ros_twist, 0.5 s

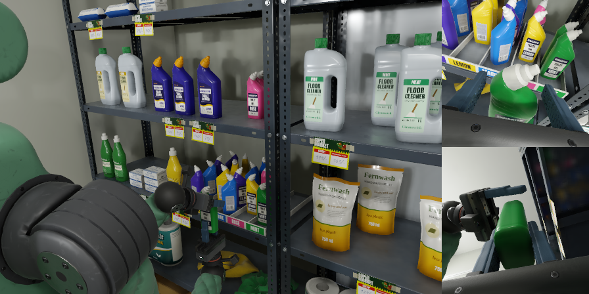R 709 -75 65, 0 0 100, 99 -16 0, 36. L 723 -77 131, 89 -14 -44, -15 -99 0, 77. Base. Camera -236 -583 642, 86 41 -29, 41 -91 -6

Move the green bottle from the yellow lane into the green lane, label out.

right_twist: {linear: {x: 0.000, y: 0.000, z: 0.000}, angular: {x: 0.00, y: 0.00, z: 0.00}}
right_gripper: {position: 0.026}
left_twist: {linear: {x: 0.000, y: 0.001, z: 0.000}, angular: {x: 0.01, y: -0.01, z: 0.00}}
left_gripper: {position: 0.046}
cmd_vel: {linear: {x: 0.000, y: 0.000}, angular: {z: 0.000}}
